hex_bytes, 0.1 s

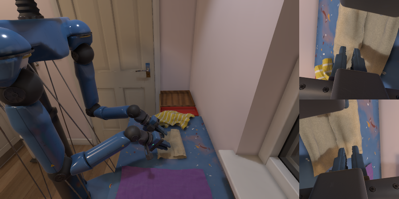R 61 621 603, 72 65 26, 67 -75 2, 14. L 54 622 699, 74 66 -13, -67 74 -2, 14. Base. Camera 1504, -2 48 87, 100 5 0

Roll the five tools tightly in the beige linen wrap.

8128457BE800800800DA78097B87C2800800800D93800800800
